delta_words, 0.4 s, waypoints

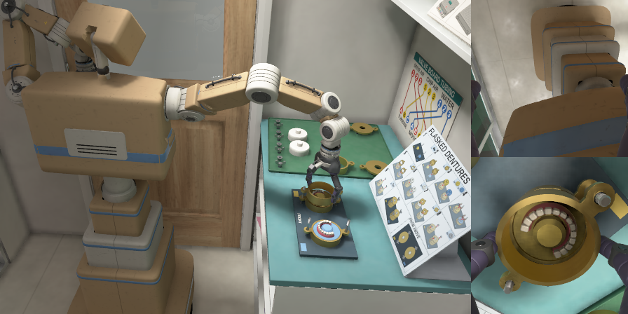R 316 822 1004, 0 100 0, -62 0 78, 85, tips 0 -52 146, 0 49 147. L -518 724 1352, 0 100 0, 100 0 -7, 126, tips 0 75 146, 0 -74 147. Base. Camera 895, 2 57 82, 100 -4 0

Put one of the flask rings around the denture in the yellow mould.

R left 1 down 9 tipaway 0 close 40t500511500i500483499 L right 0 tipaway 0 B500500500
